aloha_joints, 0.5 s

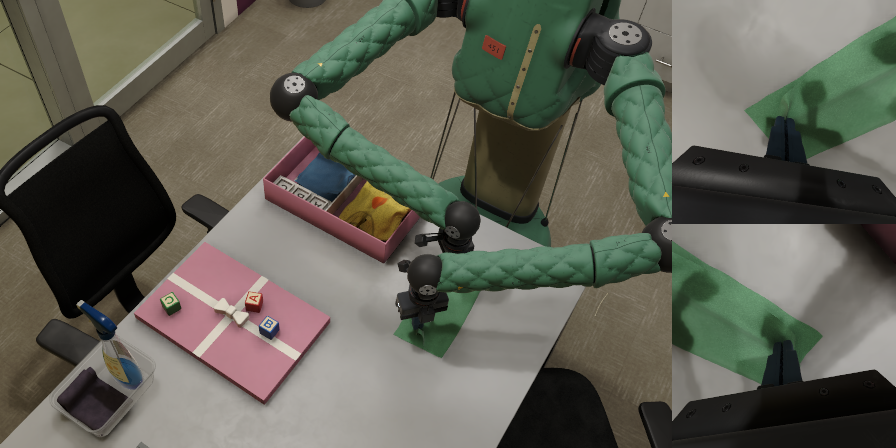R joints 85 16 -101 105 -99 80 132, 639 132 790, 0 -1 -100, -66 -75 1, 2. L joints 85 38 -98 96 84 -78 -73, 813 143 790, 0 -1 -100, -75 67 -1, 2. Torso joints 608. Base. Camera 1670 474 2324, -51 -34 -79, -56 83 1
[1.475, 0.656, -1.719, 1.672, 1.464, -1.363, -1.266, 0.02, 1.479, 0.282, -1.762, 1.841, -1.723, 1.393, 2.309, 0.01, 0.608, 0.000, 0.000, 0.000]

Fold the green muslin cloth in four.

[1.470, 0.651, -1.720, 1.670, 1.457, -1.358, -1.262, 0.00, 1.474, 0.286, -1.765, 1.840, -1.725, 1.390, 2.305, 0.00, 0.608, 0.000, 0.000, 0.000]
